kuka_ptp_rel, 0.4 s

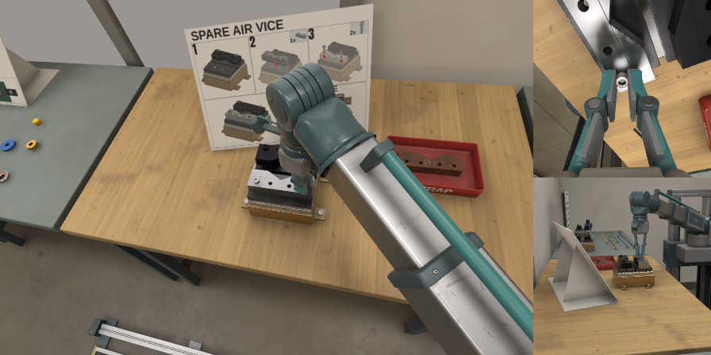R joints 44 104 124 124 0 -104 158, 543 -477 125, 0 0 -100, -37 -93 0, 10. Torso joints 549. Base. Camera 480 -184 638, 23 -48 -84, -96 -24 -12

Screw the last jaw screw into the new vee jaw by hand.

PTP_REL {A1 -0.02, A2 -0.01, A3 0.0, A4 0.0, A5 0.00, A6 0.02, A7 -4.50}
GRIP(20.6)
